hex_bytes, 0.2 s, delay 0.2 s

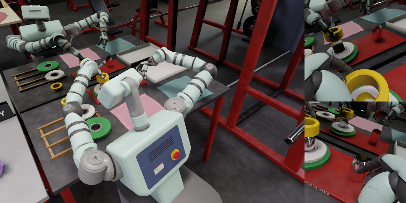R -86 714 1155, -39 87 -30, -61 0 80, 61, tips 13 -10 103, 13 89 104, 5 37 63. L -328 707 1131, 39 87 30, 61 0 -79, 49, tips 12 2 105, 12 -81 106, 5 -38 53. Base. Camera 840, -1 63 78, 100 1 0

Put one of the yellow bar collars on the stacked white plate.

8008008008008008003FE8008008008008008008008008007C67F6845800800800962800800800800800800800800800800800800
